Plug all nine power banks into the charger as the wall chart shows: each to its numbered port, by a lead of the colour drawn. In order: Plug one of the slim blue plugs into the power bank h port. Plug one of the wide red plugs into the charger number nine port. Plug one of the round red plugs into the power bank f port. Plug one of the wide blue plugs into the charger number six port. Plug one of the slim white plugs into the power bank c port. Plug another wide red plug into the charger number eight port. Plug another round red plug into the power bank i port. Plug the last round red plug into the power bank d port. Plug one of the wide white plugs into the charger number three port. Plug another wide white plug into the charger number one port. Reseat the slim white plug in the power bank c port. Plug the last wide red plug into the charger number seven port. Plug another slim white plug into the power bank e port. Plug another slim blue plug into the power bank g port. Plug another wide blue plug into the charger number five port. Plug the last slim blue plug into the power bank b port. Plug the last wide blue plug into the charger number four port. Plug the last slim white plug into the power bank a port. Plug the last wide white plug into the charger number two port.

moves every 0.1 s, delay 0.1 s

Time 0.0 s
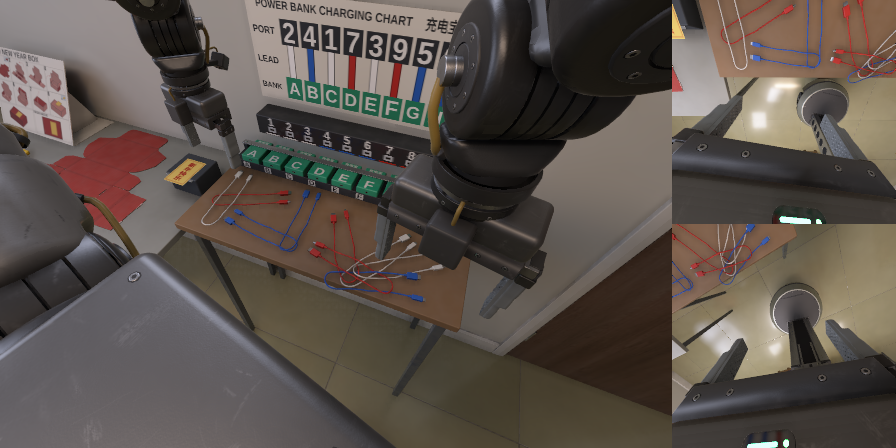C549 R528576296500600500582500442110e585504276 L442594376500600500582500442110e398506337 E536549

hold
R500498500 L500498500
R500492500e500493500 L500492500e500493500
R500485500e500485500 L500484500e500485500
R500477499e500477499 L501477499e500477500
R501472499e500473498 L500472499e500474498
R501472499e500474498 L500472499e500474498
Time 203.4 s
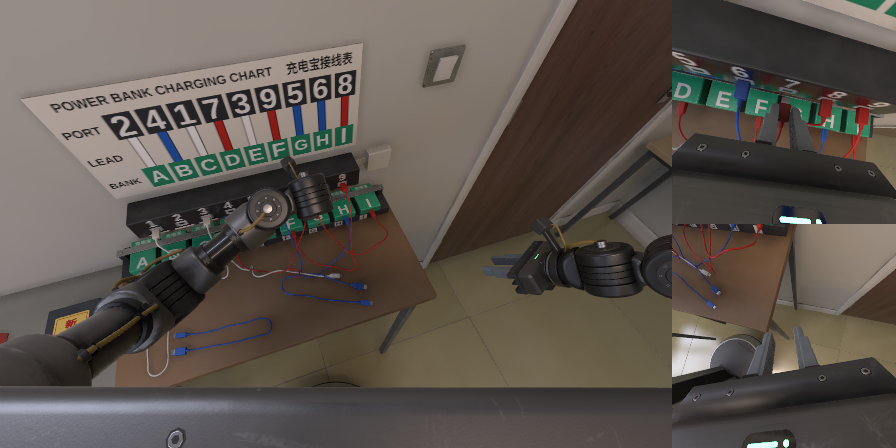C556 R588659330460581543573500569027e657569265 L479659374481580557595500531016e428628299 E500556

hold
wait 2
L499500502
L498500505
L498500507
L498500506
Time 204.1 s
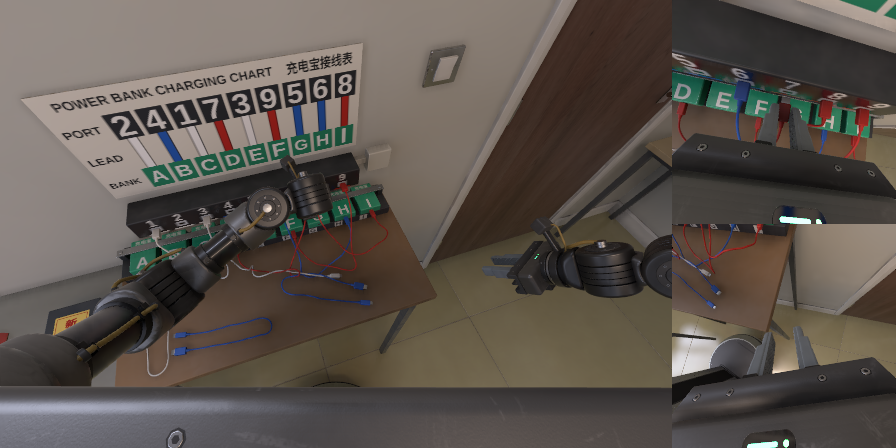C556 R588659330460581543573500569027e657569266 L479659376482580557595500531016e428628300 E500556

L498500505
L498499505
L497500507
L497500509
L496500510
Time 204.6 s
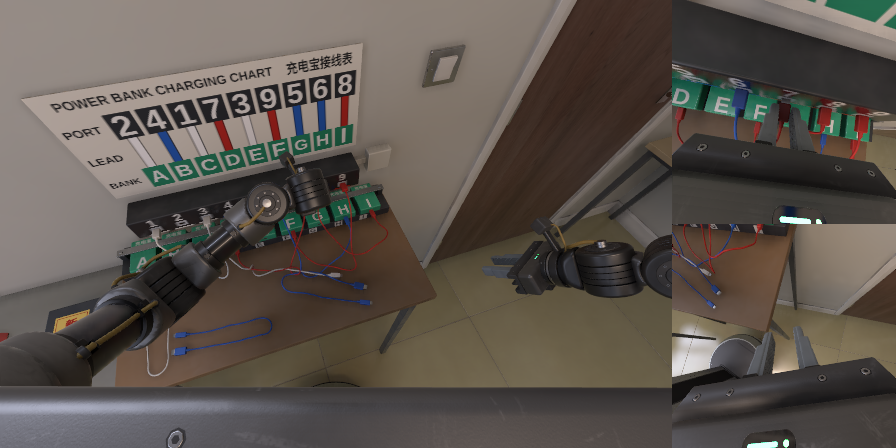C556 R588659330460581543573500569027e657569266 L478659378482581556595500531016e429627301 E500556

L496500510
hold
hold
L499500502
L500500498
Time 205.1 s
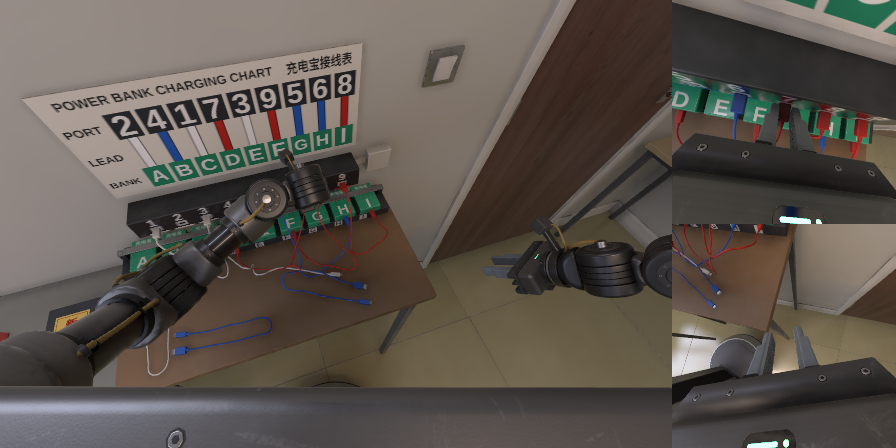C556 R588659330460581543573500569027e657569266 L478659380482581556595500531016e429627301 E500556

L500500497
hold
R500499499 L500500497
hold
hold
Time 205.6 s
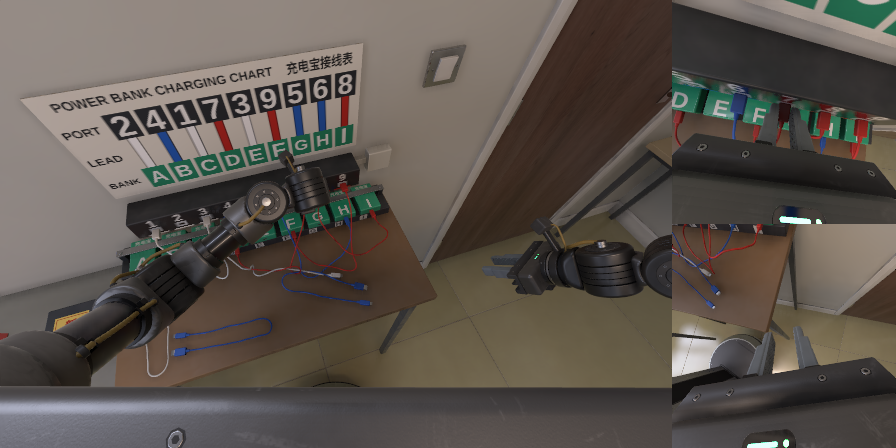C556 R588659330460581542573500569027e657569265 L478659379482580557595499531016e428627301 E500556

L500500497499500500515
L500500497499500500511
hold
hold
L501497497501500500500
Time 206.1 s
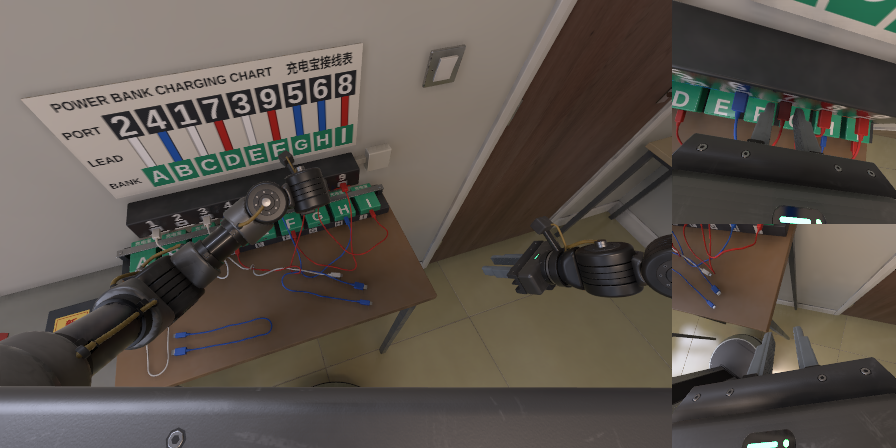C556 R588659330460581543573500569027e657569266 L478659378482580557595500531027e428627301 E500556

L503492492
L504488486504501498500
L504485480507503496500
L503486476510506494492
L503488475511509492500
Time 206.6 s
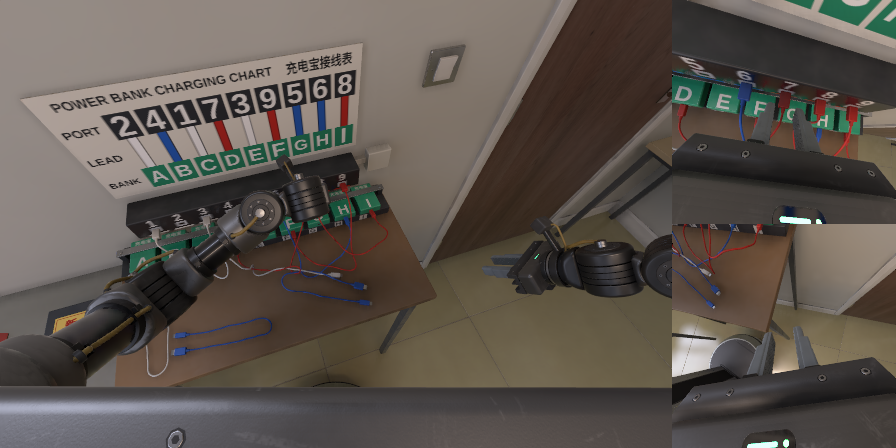C556 R588659330460581543573500569027e657569265 L479654372486577563596494529027e425628298 E500556

L503494475509513493500
L503498476505516495500
L504502476502519497500
L505504476501521497500
L505503476500522498500e485514470
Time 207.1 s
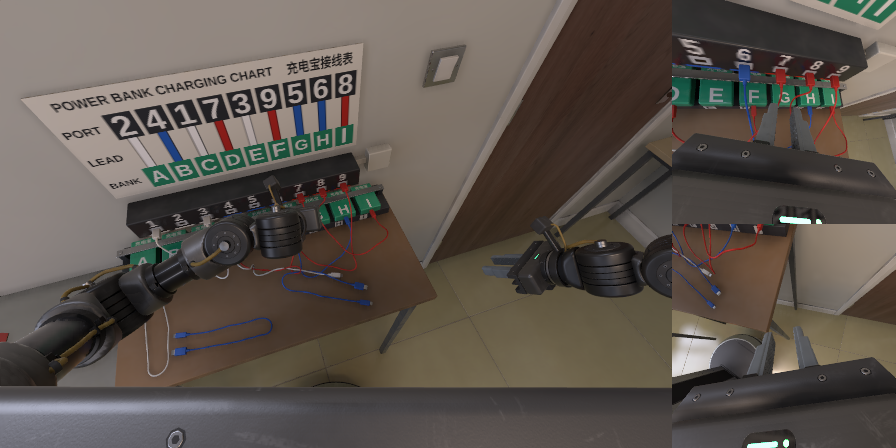C556 R588659330460581543573500569027e657569265 L481652360510570571599483503019e408627293 E500556

L505504476500522498500e493517467
L505504476500521498500e495513473
L504504477500521499500e488504484
L504504478499522499500
L505505479498522499500
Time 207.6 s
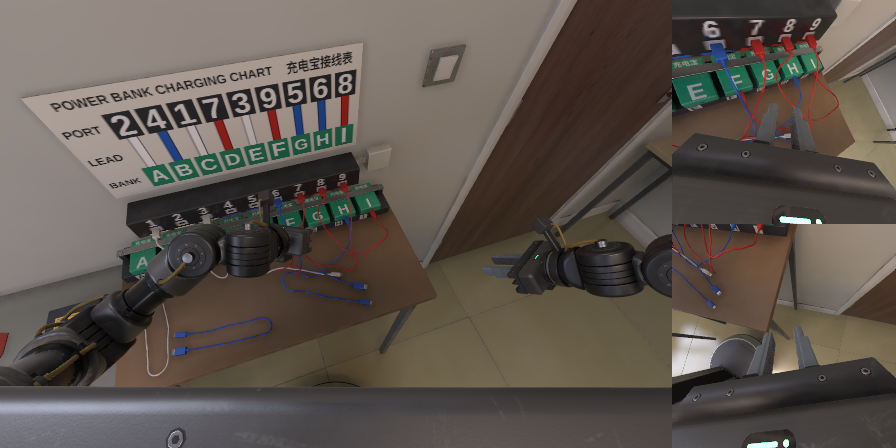C556 R588658330460581543573500569027e657569266 L484653349536569563593481467019e402633281 E500556

L506508481498521500500
L508511485498521502500
L509514490498519504500
L508512495498516504500
L507511497499513503500
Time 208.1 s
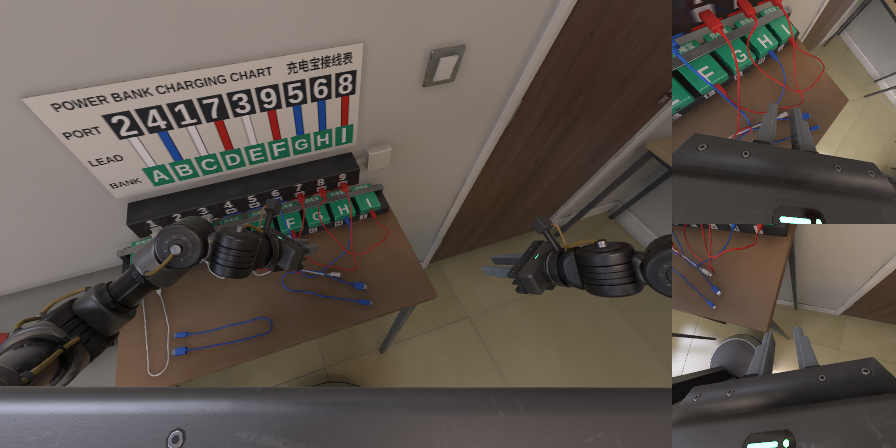C556 R588658330460581543573500569027e657569266 L487658341553572545577482439019e396629282 E500556

L506510497499511503500
L506509497499510503500
L506509498499510504500
L506509497499511504500
L507509498499511503500
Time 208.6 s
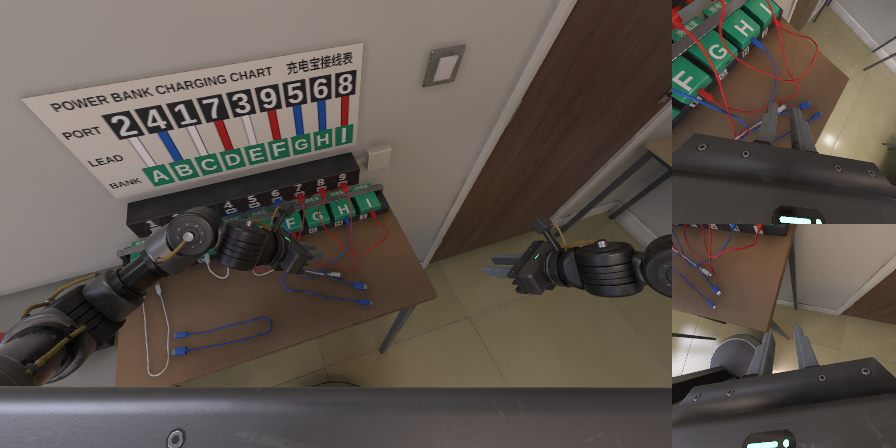C556 R588658330460581543573500569027e657569266 L491663340556576533565485425019e398627287 E500556

L506510498500511503500
L506510497500510503500
L506510496500510504500
L506509497500510504500
L507509498500511504500
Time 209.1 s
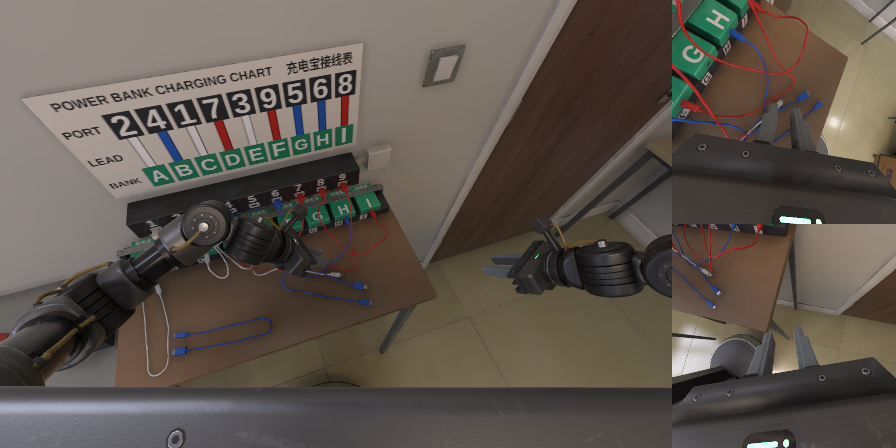C556 R588658330460581543573500569027e657569266 L494668338557579523551488415019e401626292 E500556

L506510498500511503500
L506509499500510503500
L506510497500510503500
L507512497501513504500
L508517499502516506500
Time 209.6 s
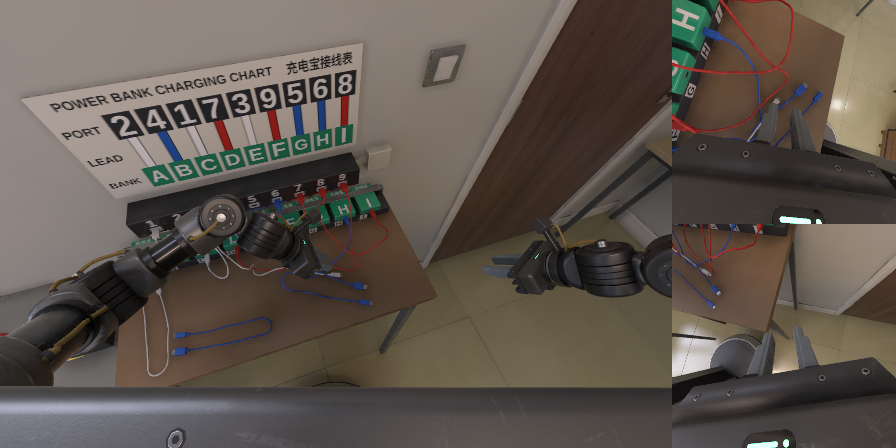C556 R588658330460581543573500569027e657569265 L497673337556582513536490407019e406624297 E500556

L509522503503519507500
L509527506504520507500
L506527508504518506500
L504523507504515505500
L502516505503510503500
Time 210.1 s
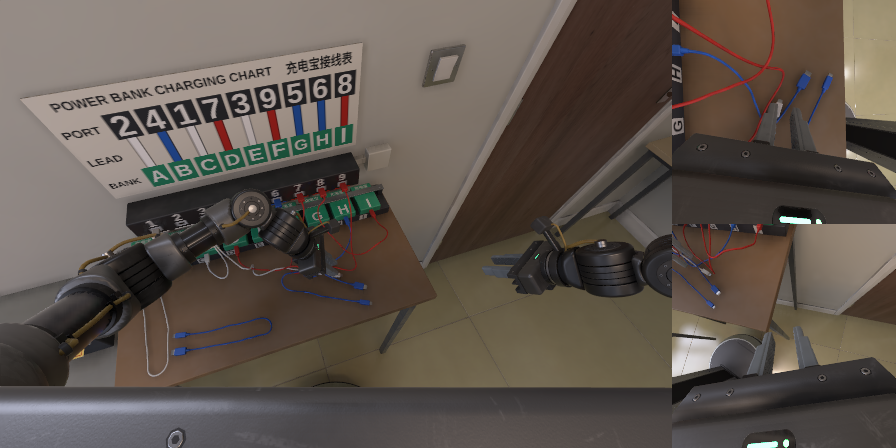C556 R588659330460581543573500569027e657569265 L500684339549587501506498400019e415621304 E500556

hold
hold
hold
hold
L502506500500500502497
L504513500500500503500
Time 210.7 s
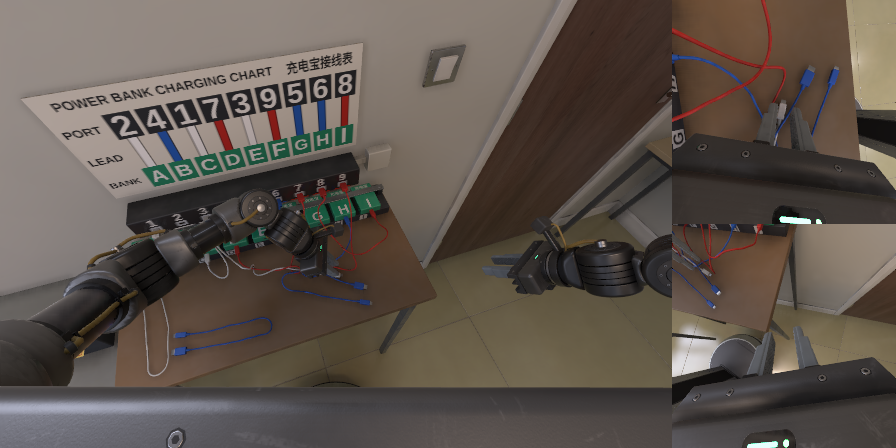C556 R588658330460581543573500569027e657569265 L501687340547588500500500400019e419621306 E500556

L504517499500500503500
L501516499500500502500
L498512500
L496508500
hold
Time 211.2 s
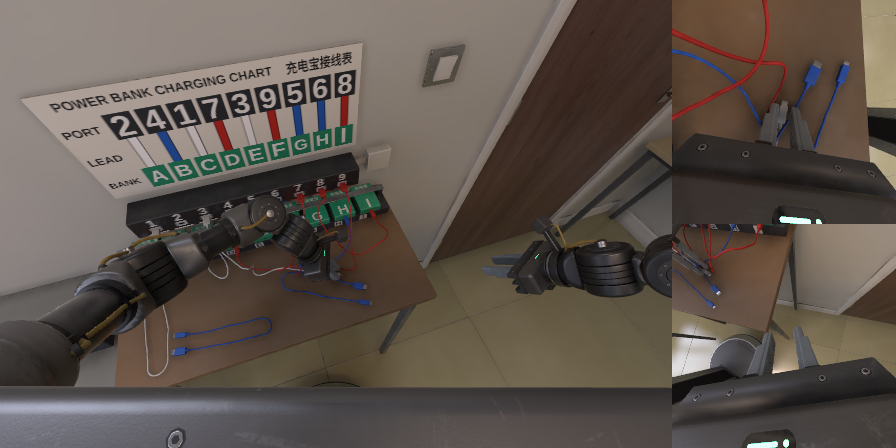C556 R588658330460581543573500569027e657569265 L502694340544590500500500400016e422622305 E500556

hold
hold
L499500500500500500484
hold
hold
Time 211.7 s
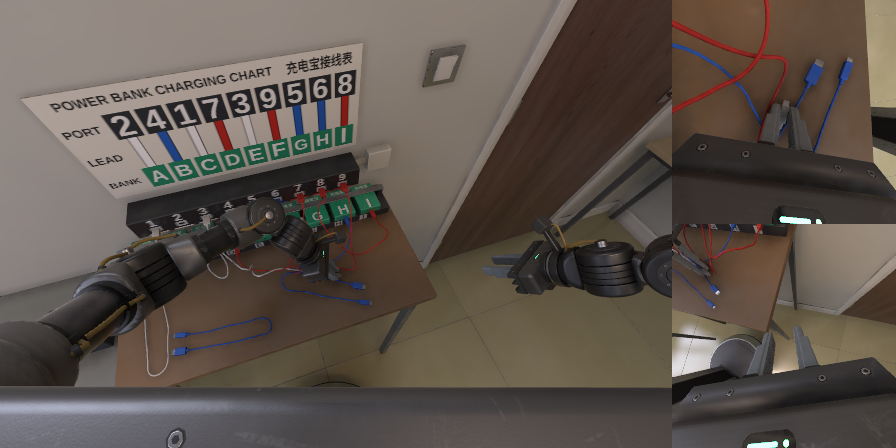C556 R588658330460581543573500569027e657569265 L501695340544590500500500400012e422622305 E500556

hold
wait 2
L499494498503498501500
L498488495505495502500
L495481493507492502500
L491477492505489501500
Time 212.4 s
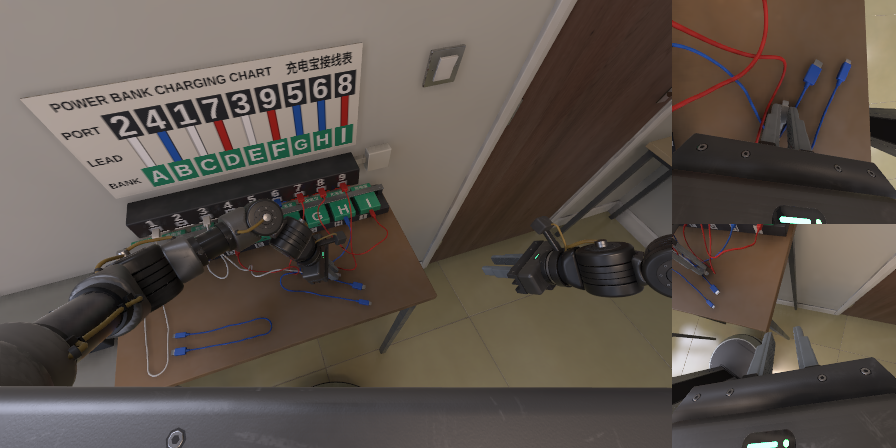C556 R588659330460581543573500569027e657569265 L501693339543590504502503400011e419623303 E500556

L485474493501487498500
L480473494497485494500
L476474495495484492500
L474475495495482490500
L475479496496481491500
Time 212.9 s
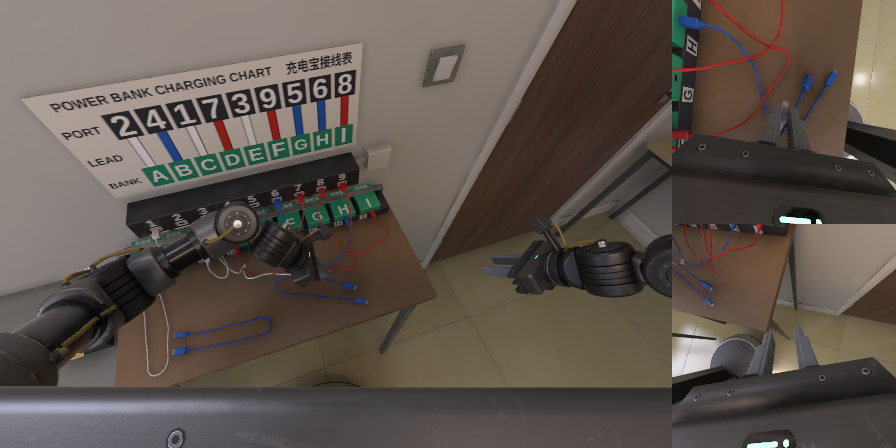C556 R588658330460581543573500569027e657569265 L493681336545588515525503403011e407624298 E500556

L476484496497481493500
L477490496498480496500
L478494496500479497500
L479496496500478498500
L479497496501479499500
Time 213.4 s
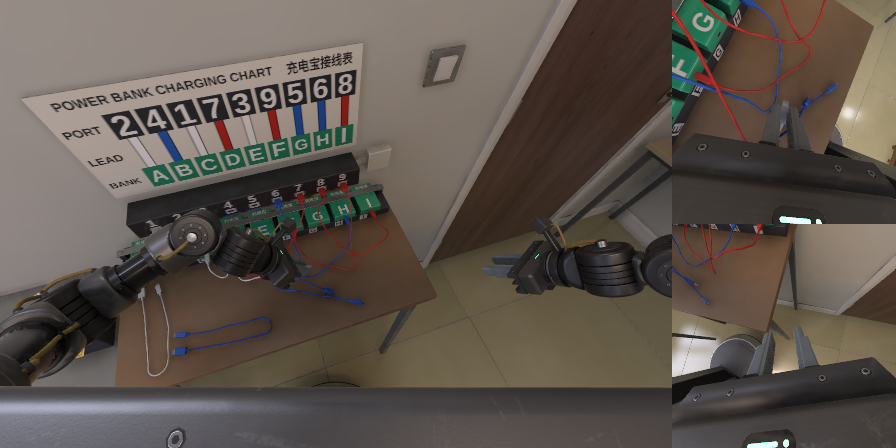C556 R588658330460581543573500569027e657569265 L482673334547584527555495417011e394625287 E500556

L479496496501479499500
L479497497501479499500
L480498499500478499500
L482500501500478499500
L484501503500478499500e499504489
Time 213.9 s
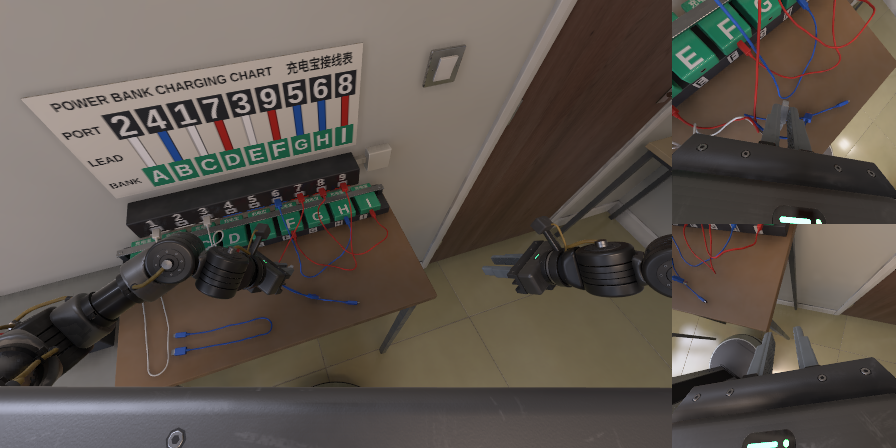C556 R588658330460581543573500569027e657569266 L471672333536583543581495442011e389627277 E500556

L486502505500479500500
L487503508500479500500
L488504509500479499500
L488504509499479499500
L488504509499479499500
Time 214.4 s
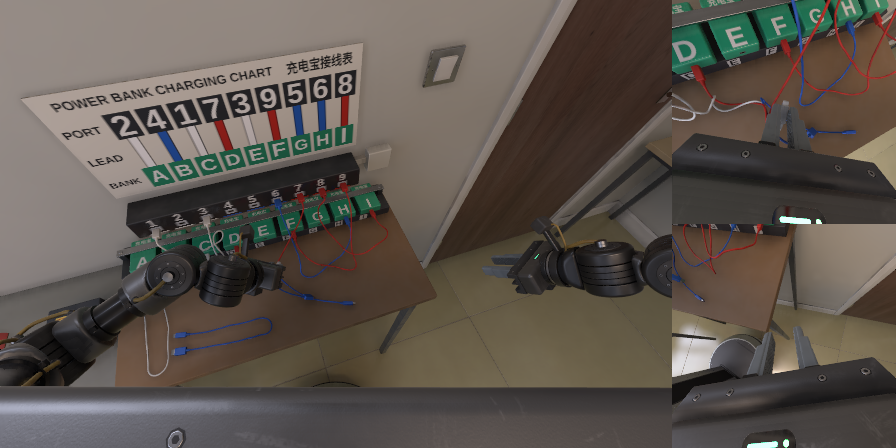C556 R588658330460581543573500569027e657569265 L464673336519583553597493475011e390630272 E500556

L488505509499479500500
L488506510499480501500
L490507513499481502500
L491510516497484502500
L492512519496486503500
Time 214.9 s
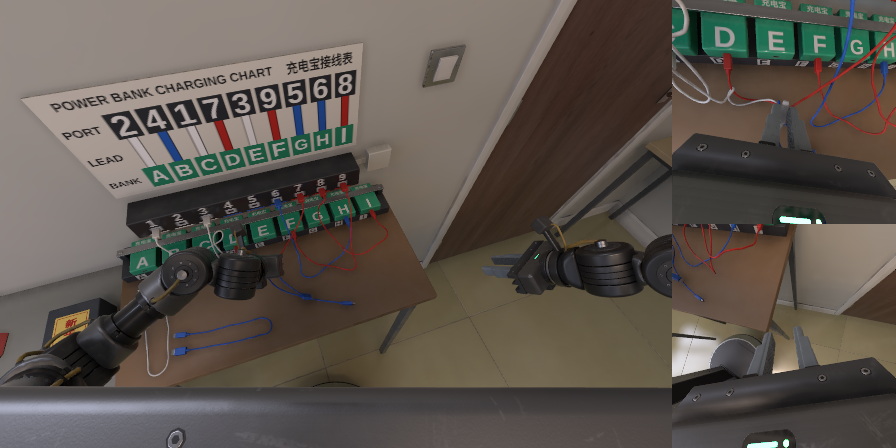C556 R588658330460581543573500569027e657569266 L458676342499584554599493513011e401636271 E500556

L493514518495487503500
L494511517496489504500
L495509513496492503500
L497505508
L499502503499498500500
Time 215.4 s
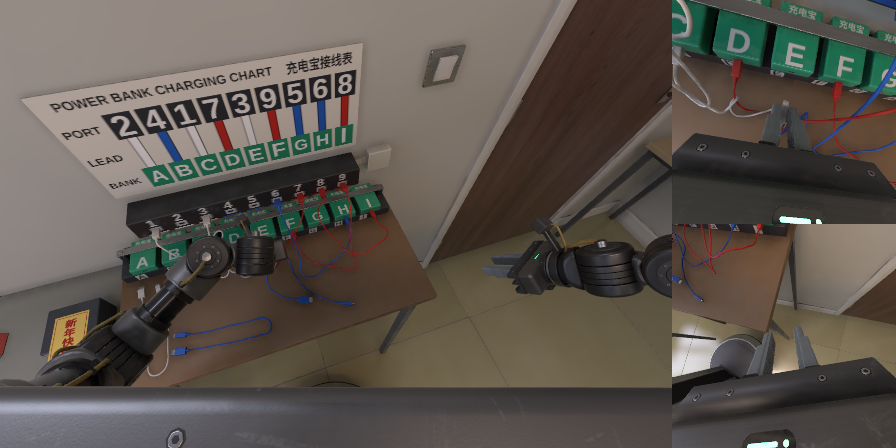C556 R588659330460581543573500569027e657569265 L455681349486587547595499530011e409638274 E500556

hold
hold
hold
hold
hold
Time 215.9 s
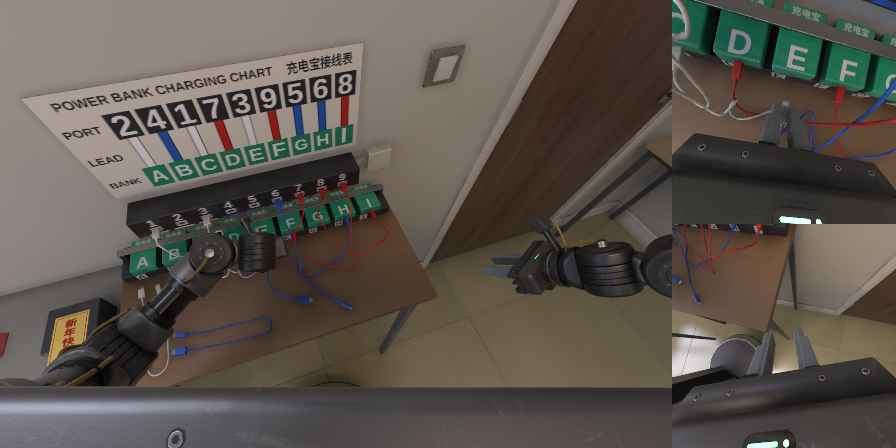C556 R588658330460581543573500569027e657569266 L455682350485588546595500532011e411638275 E500556

hold
hold
hold
hold
L499502505
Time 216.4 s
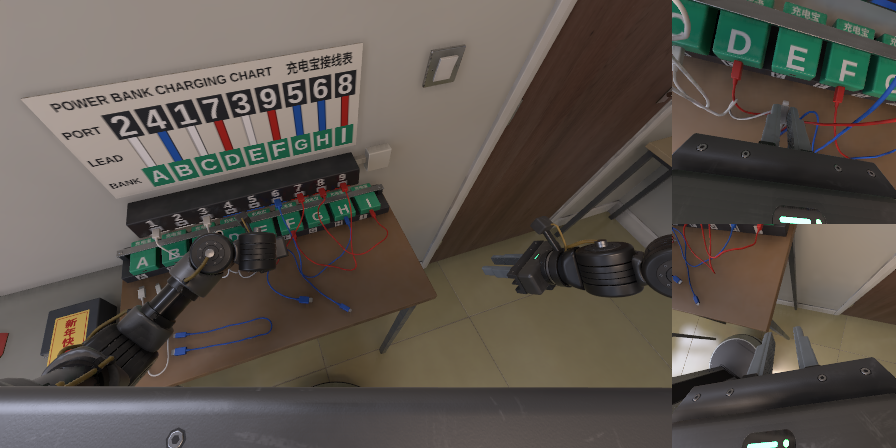C556 R588658330460581543573500569027e657569266 L455682350485588546595500531011e411638275 E500556

L498504509499500500500
L496506515
L496507517498500499500
L496506517
L498505512
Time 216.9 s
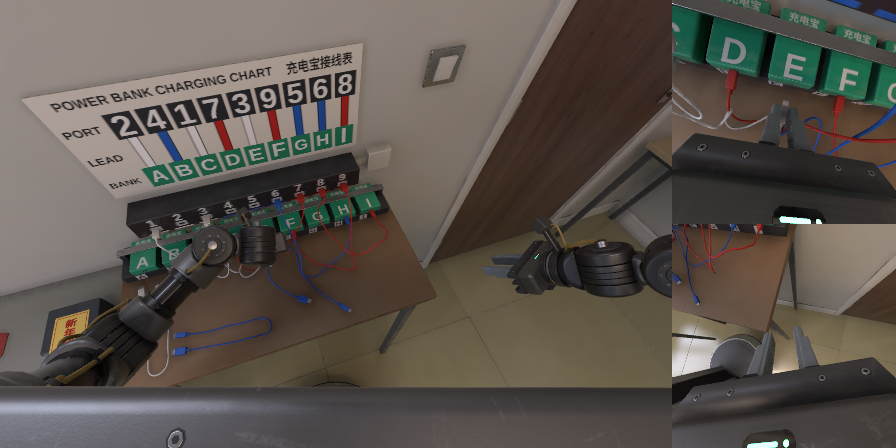C556 R588658330460581543573500569027e657569265 L454684355485588544595500532011e410636280 E500556

L498502507
hold
hold
hold
hold
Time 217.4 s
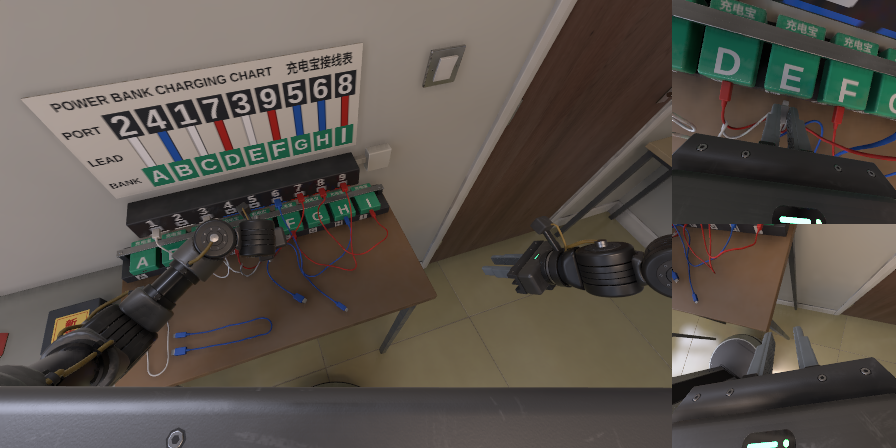C556 R588658330460581543573500569027e657569266 L453685358486589544595500531011e410635282 E500556

L499500503
L498500505
L498500507
L498500505
L498500505
L498500505
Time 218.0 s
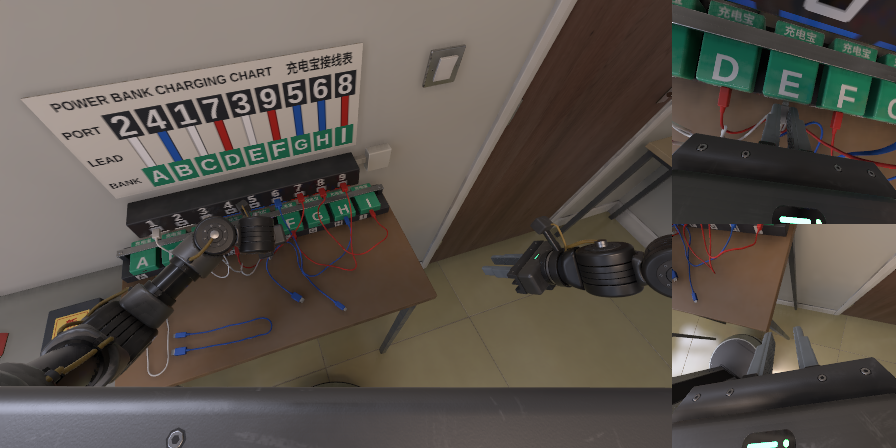C556 R588658330460581543573500569027e657569265 L453685360486589544595500531011e410634283 E500556

L498500507500500500500
L497500509
L496500510
L496500510
L497500508
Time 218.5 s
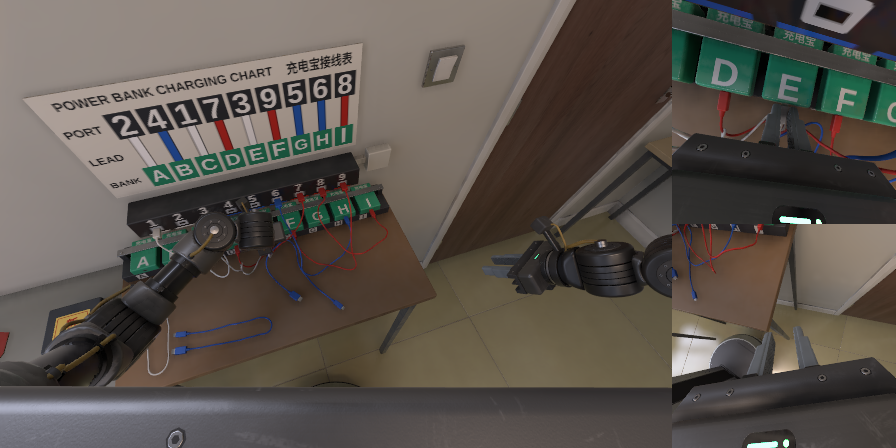C556 R588658330460581543573500569027e657569266 L452685362486589543595500531011e411634285 E500556

hold
L499500502
L500500498
L501500497
hold
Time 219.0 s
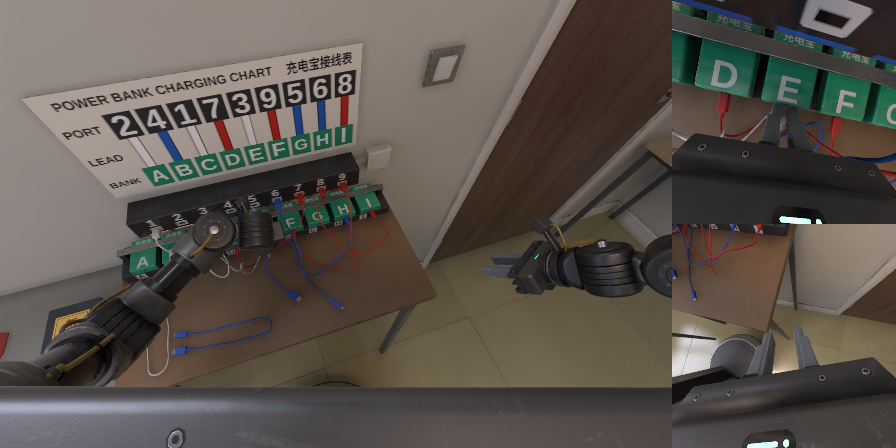C556 R588658330460581543573500569027e657569265 L452685362486589544595500532011e410634284 E500556

hold
hold
hold
L501499498499500500514
L501499497499500500511
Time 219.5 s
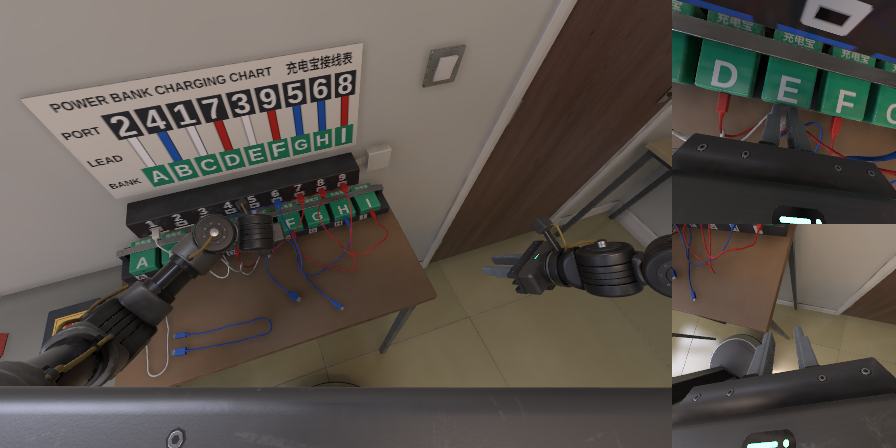C556 R588659330460581543573500569027e657569265 L452685361486588544595500532011e410634283 E500556

hold
hold
hold
hold
L500498498501501500500
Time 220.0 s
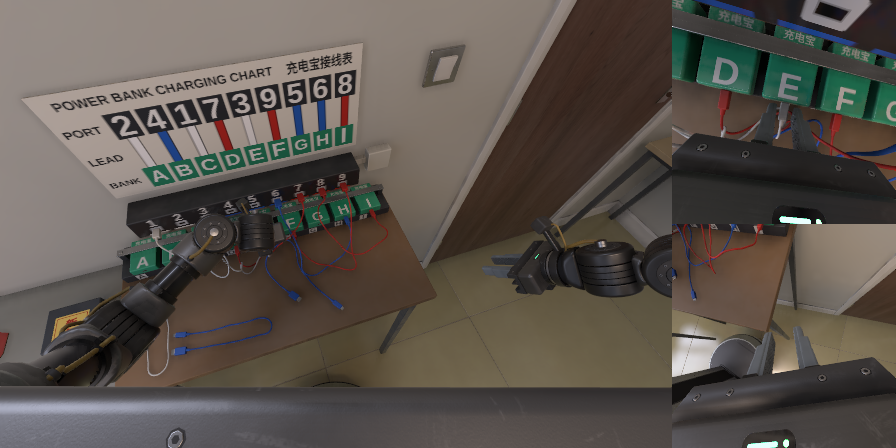C556 R588658330460581543573500569027e657569266 L452685361486589544595500531022e410634284 E500556

L502492493503503500500
L503485487504506500500
L505480481505509500500
L507479479506512500500e483500486
L508483478506515499500e477495488
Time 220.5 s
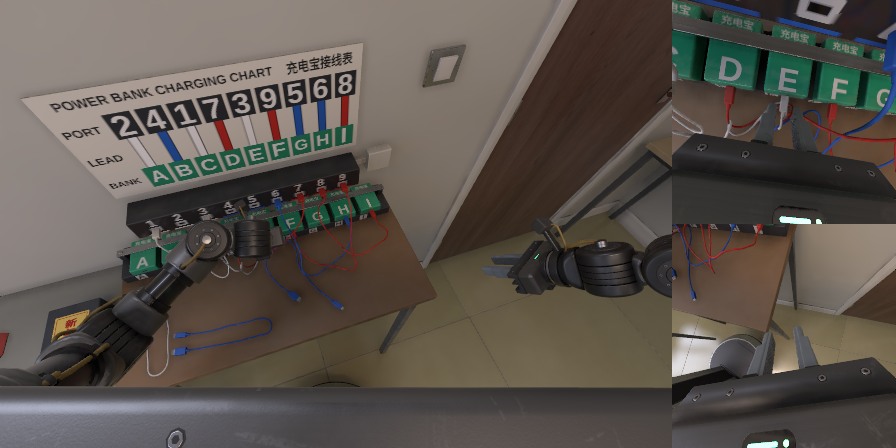C556 R588658330460581543573500569027e657569265 L454680356489587549597499524022e408636279 E500556

L508487478504517498500e473492491
L508491478503519498500e470490492
L509492478503520498500e467485495
L509493478503521497500
L510493478502521497500
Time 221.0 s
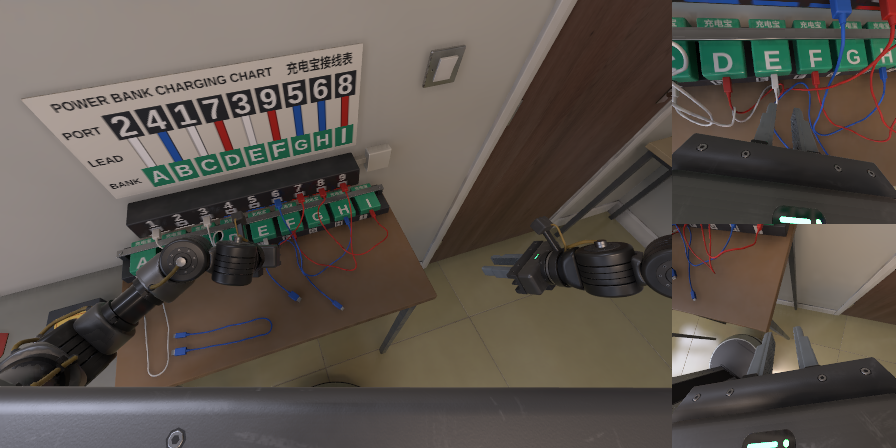C556 R588659330460581543573500569027e657569265 L458674346506583556600496496022e394632274 E500556

L509493478502521497500
L510493479502520497500
L509492479502520496500
L510492479502521496500
L510493480501521497500
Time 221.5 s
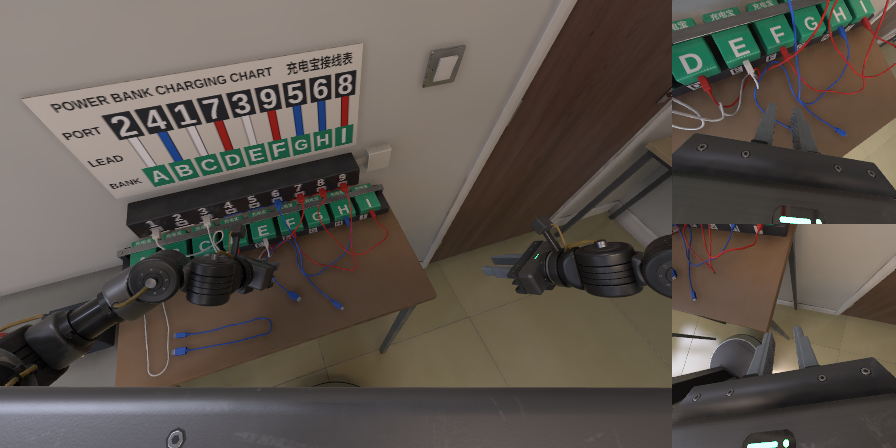C556 R588659330460581543573500569027e657569265 L463670334532579552591491458022e380624269 E500556

L512495482501521498500
L513498486501520498500
L515501489501520499500
L515503493501521501500
L517504495501521502500
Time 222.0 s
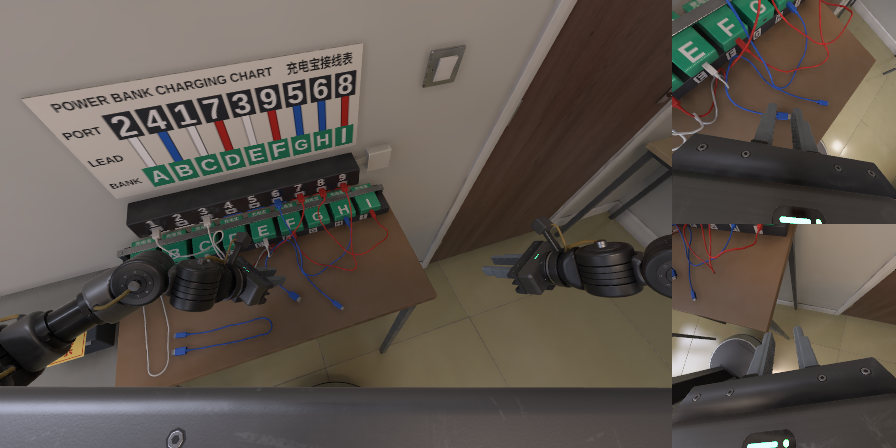C556 R588659330460581543573500569027e657569266 L469668327549577541573490432022e377622270 E500556

L517505495501521502500
L518505495501520502500
L517504496501521502500
L517505495501521502500
L517504495502521501500
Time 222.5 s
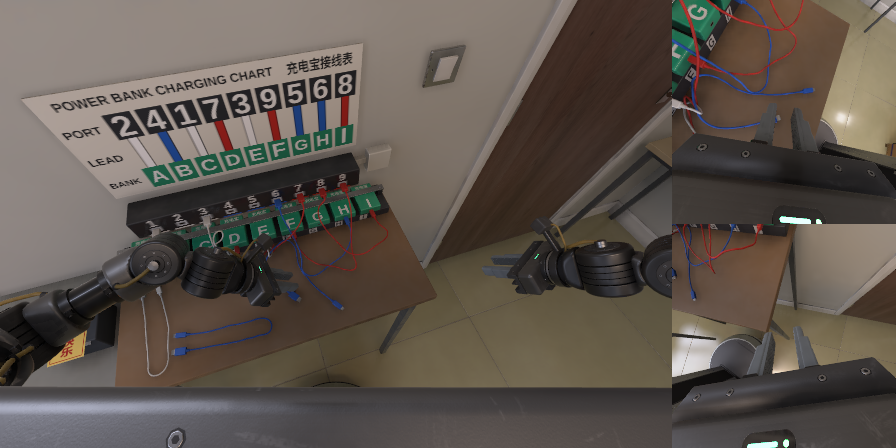C556 R588659330460581543573500569027e657569266 L478671324558578521542494409022e383621281 E500556

L518505495502520501500
L518504496502520501500
L519505495502521501500
L518505495502521501500
L518505495502521501500
